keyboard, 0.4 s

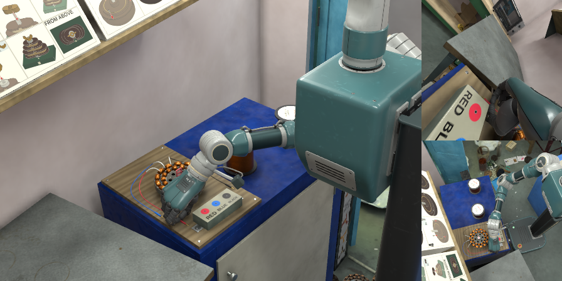R -137 971 1067, -25 96 13, -68 -8 -73, 0, tips 18 39 106, 19 53 107, 6 43 71, -10 40 63, -21 40 57. Base. Camera 969, -3 56 83, 100 5 0

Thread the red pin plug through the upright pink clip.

> a4 r32 w5 k1 e2 j1 middle 0 0 -3 ring 0 0 -3 little 0 0 -2
